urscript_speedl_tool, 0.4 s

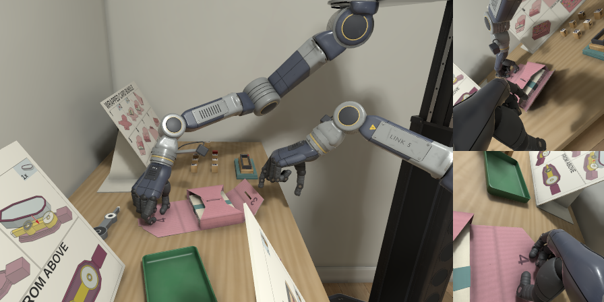R -164 432 659, 0 100 0, -34 0 -94, 14, tips 17 26 106, 17 67 108, 6 43 75, -10 40 67, -22 39 60. L 142 351 692, -13 99 2, 98 13 -15, 53, tips 15 0 125, 15 -93 126, 6 -44 74, -10 -40 66, -21 -39 59. Base. Camera 430, 1 35 94, 100 -2 0

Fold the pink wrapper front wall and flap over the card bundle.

speedl(in_tool([0.001, 0.001, 0.000, 0.00, 0.00, 0.00]), a=5) # right
rq_move(215) # right
set_thumb([0.000, 0.000, 0.000]) # right
set_index([0.000, 0.000, 0.000]) # right
set_middle([0.000, 0.000, 0.000]) # right
set_ring([0.000, 0.000, 0.000]) # right
set_little([0.000, 0.000, 0.000]) # right
speedl(in_tool([-0.014, 0.064, 0.096, 0.09, 0.05, 0.28]), a=5) # left
rq_move(113) # left
set_thumb([0.000, 0.000, 0.000]) # left
set_index([0.000, 0.000, 0.000]) # left
set_middle([0.000, 0.000, 0.000]) # left
set_ring([0.000, 0.000, 0.000]) # left
set_little([0.000, 0.000, 0.000]) # left
set_base([0.000, 0.000, 0.000])
